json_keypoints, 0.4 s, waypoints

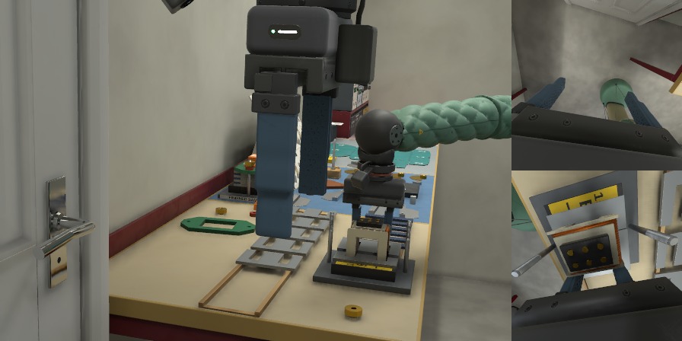R 620 -334 55, 0 1 -100, 100 -1 0, 46. L 605 469 321, 0 0 -100, 0 -100 0, 110. Base. Camera 518 893 422, 26 -95 -19, -96 -27 4
{"right": {"points": [620.2, -334.9, 175.4, 587.0, -333.7, 55.6, 652.5, -334.1, 55.3]}, "left": {"points": [605.3, 469.4, 440.9, 605.2, 404.4, 320.9, 605.1, 534.4, 320.9]}, "base": [0.0, 0.0, 0.000]}

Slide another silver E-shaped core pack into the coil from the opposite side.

{"right": {"points": [620.2, -344.6, 187.3, 586.9, -343.6, 67.5, 652.5, -343.9, 67.2]}, "left": {"points": [605.6, 469.8, 440.7, 605.4, 404.8, 320.7, 605.3, 534.8, 320.7]}}
